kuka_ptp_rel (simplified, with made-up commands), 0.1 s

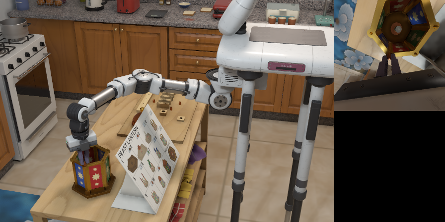R joints -12 105 -98 61 -73 90 119, 720 438 185, 1 0 -100, -73 -68 0, 11. Torso joints 669. Base. Camera 53 1685 1181, 22 -84 -49, -97 -24 -2

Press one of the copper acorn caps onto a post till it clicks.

PTP_REL {A1 -0.02, A2 0.19, A3 0.10, A4 -0.10, A5 0.10, A6 0.20, A7 -0.05}
GRIP(0.2)
